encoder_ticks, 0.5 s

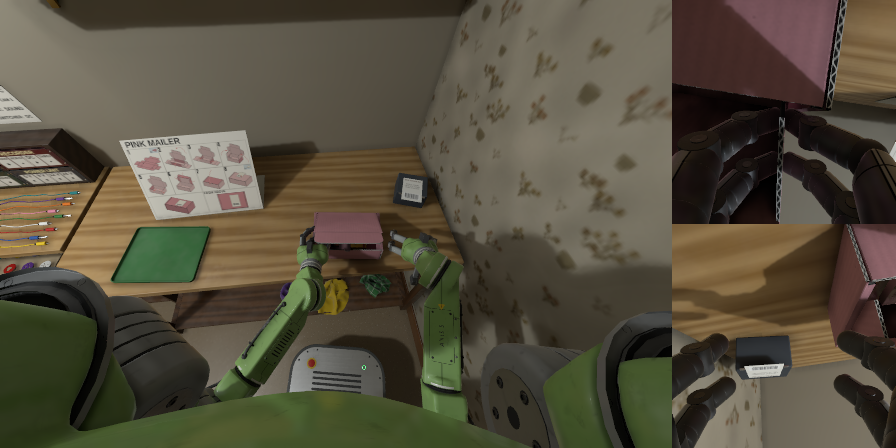R joints 1 -39 34 114 161 75 72, 475 -197 132, 72 2 -70, 4 100 7, 76, tips 19 -46 146, 18 46 146, -18 46 147, -18 -46 147. L joints -30 -19 -5 118 117 48 142, 497 100 101, 93 4 -37, -10 99 -14, 0, tips 18 5 146, 18 -7 146, -18 -8 146, -18 4 146. Torso joints 753. Base. Camera 99 6 786, 54 4 -84, 7 -100 0
2065,1603,2440,3349,3885,2905,2862,76,19,-46,146,18,46,146,-18,46,147,-18,-46,147,1703,1827,1991,3388,3381,2589,3663,0,18,5,146,18,-7,146,-18,-8,146,-18,4,146,753,0,0,2048

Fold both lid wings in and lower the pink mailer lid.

2022,1913,2793,2779,3514,3596,2505,77,19,-47,146,18,46,146,-18,47,147,-18,-46,147,1705,1840,1965,3401,3385,2587,3664,0,18,-23,127,18,32,116,-18,32,116,-18,-34,116,753,0,0,2048
